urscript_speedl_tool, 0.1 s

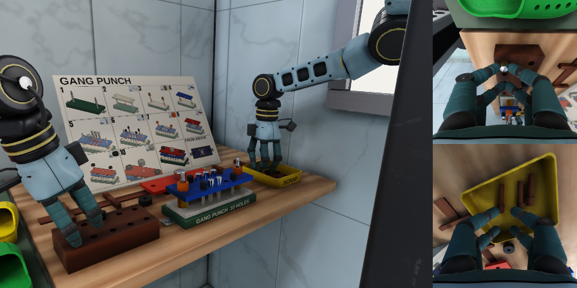R 139 263 778, 0 100 0, 32 0 -95, 17, tips 19 -16 131, 19 17 131, -19 16 131, -19 -16 131. L -191 237 393, 26 94 23, -66 0 75, 9, tips 18 11 130, 19 -14 130, -19 -5 130, -19 7 130. Base. Camera 295, 1 25 97, 100 -3 0

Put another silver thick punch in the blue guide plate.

speedl(in_tool([0.002, -0.003, -0.021, 0.00, 0.00, 0.00]), a=5) # right
rq_move(216) # right
set_thumb([0.000, 0.000, 0.000]) # right
set_index([0.000, 0.000, 0.000]) # right
set_middle([0.000, 0.000, 0.000]) # right
set_ring([0.000, 0.000, 0.000]) # right
speedl(in_tool([-0.028, -0.001, -0.073, 0.00, 0.00, 0.00]), a=5) # left
rq_move(255) # left
set_thumb([0.000, 0.000, 0.000]) # left
set_index([0.000, 0.017, -0.002]) # left
set_middle([0.000, 0.010, -0.005]) # left
set_ring([0.000, -0.010, -0.001]) # left
set_base([0.000, 0.000, 0.00])
